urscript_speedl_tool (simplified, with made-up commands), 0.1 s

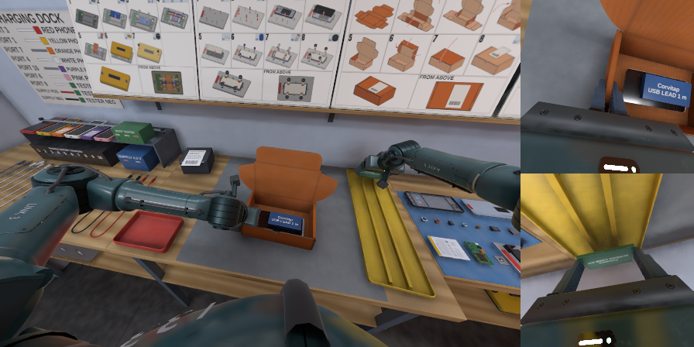R 449 455 540, 14 83 54, -97 0 25, 89. L -45 465 340, 14 82 56, 97 0 -24, 9. Base. Camera 508, 0 65 76, 100 0 0

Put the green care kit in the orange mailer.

right: speedl(in_tool([0.134, 0.053, -0.155, 0.00, 0.00, 0.00]), a=5)
right: rq_move(60)
left: speedl(in_tool([0.000, 0.000, 0.000, 0.00, 0.00, 0.00]), a=5)
left: rq_move(255)
set_base([0.000, 0.000, 0.00])
